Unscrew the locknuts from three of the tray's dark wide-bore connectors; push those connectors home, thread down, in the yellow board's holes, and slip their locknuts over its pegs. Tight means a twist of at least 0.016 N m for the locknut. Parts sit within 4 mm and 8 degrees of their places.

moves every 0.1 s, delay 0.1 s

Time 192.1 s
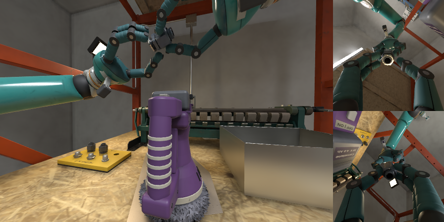C501 R500465305411525539457425449021t500480645i512518646m488519646e620473259 L490467309587471460549535580035t500527646i512475647m488474647e398503274

R500500499450515522500 L500499500549485478500
R500500499450516522500 L500499500550485478500
R499500499450516522500e497503504 L499499499550485478500
R499499499449516522500 L499500499550485478500
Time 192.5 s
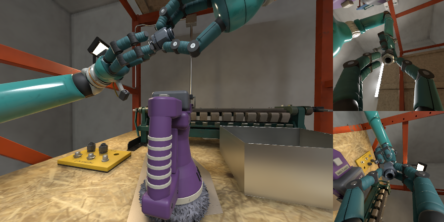C501 R499465304412526541484405526021t500480645i512518646m488519646e619476260 L490466309587473459526454585035t500527646i512475647m488474647e402510274

R499498499449516523500 L500500499551485478500
R499498499450516523500 L500499499551485478500
R500499500450516522500e496503503 L500499498550485478500
R500499501449516522500 L500500498550485478500
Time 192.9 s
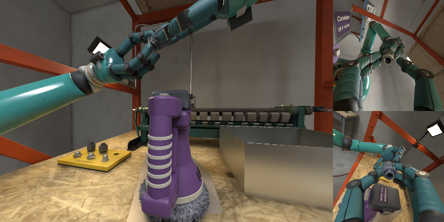C501 R499465304413528541525451584021t500480645i512518646m488519646e617478263 L489466308588474460485405529035t500527646i512475647m488474647e409517273

R500499500452515522500 L500500499548486479500t500495500i500504500m500504500
R500501501461512518500 L500502500538488483500i500505500m500505500
R500499501471509513500 L500500500529491487500t500494500i500505500m500505500
R500499500485505506500 L500500499516496493500t500494500i500505500m500505500
